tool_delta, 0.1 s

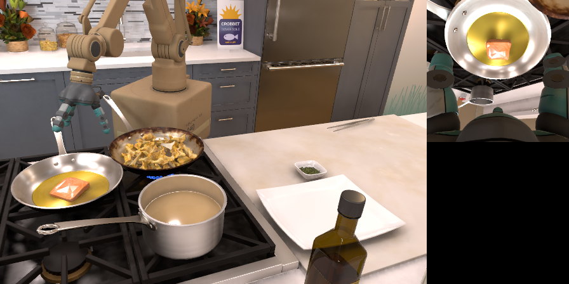R -374 406 903, -11 94 -33, 68 -17 -71, 133, tips 0 -80 120, 70 40 119, -69 40 119. Camera 653, 2 44 90, 100 -4 0

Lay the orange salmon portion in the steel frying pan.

done
